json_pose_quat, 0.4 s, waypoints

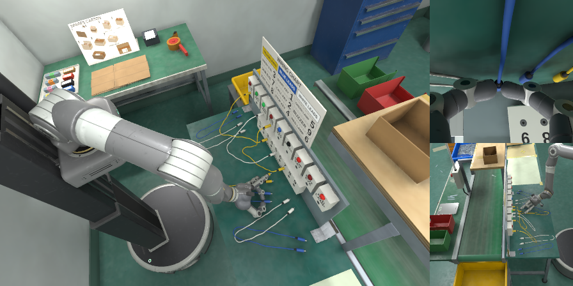R 530 -337 770, 68 -32 -67, 52 85 12, 4, tips 0 -18 159, 30 114 166, 0 10 161, -30 110 169. Base. Camera 286 -576 1781, 17 53 -83, 87 -48 -13
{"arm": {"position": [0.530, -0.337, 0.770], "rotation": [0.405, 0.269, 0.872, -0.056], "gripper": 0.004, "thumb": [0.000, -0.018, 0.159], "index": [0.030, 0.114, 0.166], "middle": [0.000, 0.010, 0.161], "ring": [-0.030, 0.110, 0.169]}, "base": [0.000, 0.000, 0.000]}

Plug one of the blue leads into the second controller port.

{"arm": {"position": [0.506, -0.322, 0.797], "rotation": [0.406, 0.262, 0.874, -0.058], "gripper": 0.000, "thumb": [0.000, -0.005, 0.151], "index": [0.030, 0.102, 0.174], "middle": [0.000, -0.009, 0.149], "ring": [-0.030, 0.106, 0.171]}}
